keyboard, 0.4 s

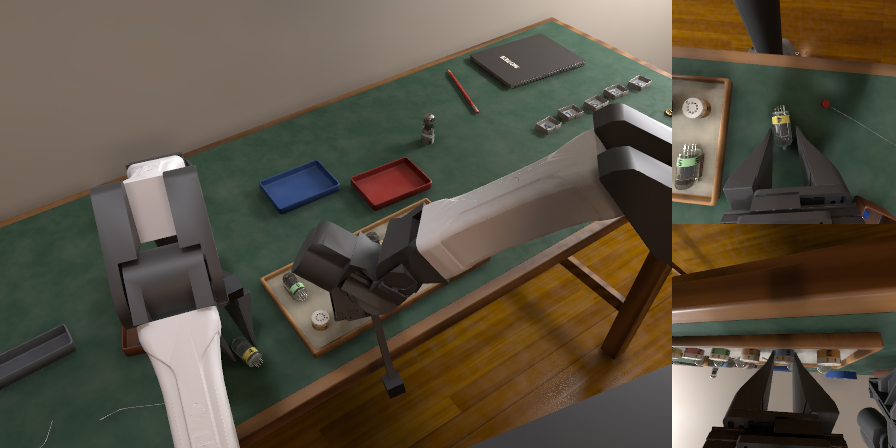R 4 667 517, -20 68 71, -96 0 -27, 24. L -149 671 450, 27 91 -32, -73 -2 -68, 32. Camera 686, -2 70 71, 100 3 0

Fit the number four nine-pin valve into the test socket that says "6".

R> x2 L> r1 s1 x21
